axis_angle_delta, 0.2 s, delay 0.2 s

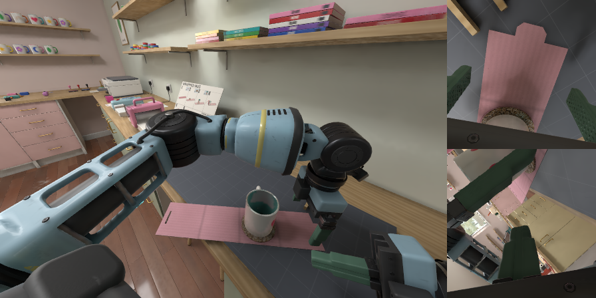R 402 -41 961, -8 93 -36, -33 -37 -87, 0. L 520 -18 919, 1 0 -100, -91 -42 -1, 110. Base. Camera 214 45 1263, 74 43 -52, 50 -87 0

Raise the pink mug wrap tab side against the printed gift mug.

right position: 0.0 0.0 0.1
left position: 0.4 -0.6 -2.2; rotation: -0.75 -0.56 0.35 0.6
base: 0.0 0.0 0.0
